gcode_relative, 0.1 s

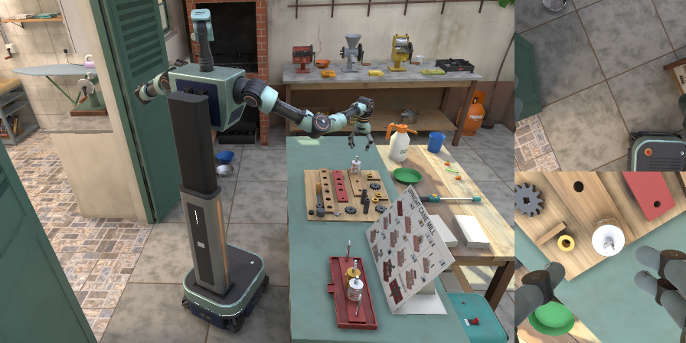R 478 -629 197, -1 -1 -100, 11 99 -1, 58, tips 0 -38 146, 12 36 147, -12 36 147. L 545 492 308, 44 -1 -90, 0 -100 1, 126, tips 0 75 145, 12 -74 147, -12 -74 147. Base. Camera -1211 -984 1100, 73 43 -53, 49 -87 -4

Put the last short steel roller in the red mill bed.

T1 G91 G1 X-0.7 Y-0.6 Z0.0 A0.0 B0.0 C0.0 S57.9
T2 G91 G1 X-0.9 Y-0.6 Z0.6
M100 (base) -0.5 -0.6 0.0
